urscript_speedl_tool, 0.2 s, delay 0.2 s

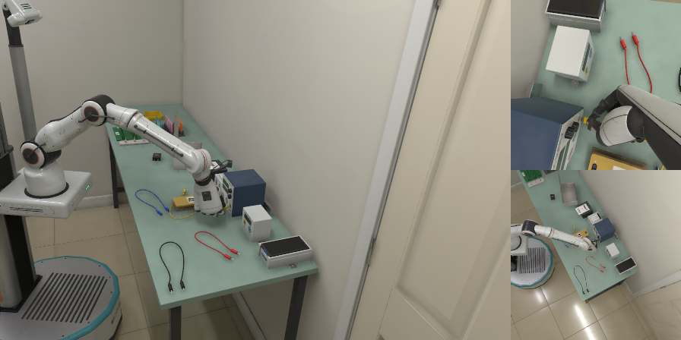R -74 902 1481, 15 59 79, 19 77 -61, 0, tips 37 76 168, 32 97 182, 9 62 105, -14 57 94, -30 55 84. Base. Camera 962, 4 44 90, 100 -9 0

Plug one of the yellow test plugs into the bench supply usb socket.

speedl(in_tool([0.013, -0.001, 0.006, 0.00, 0.00, 0.00]), a=5)
rq_move(255)
set_thumb([0.000, 0.000, 0.000])
set_index([0.000, 0.000, 0.000])
set_middle([0.000, 0.000, 0.000])
set_ring([0.000, 0.000, 0.000])
set_little([0.000, 0.000, 0.000])
set_base([0.000, 0.000, 0.00])
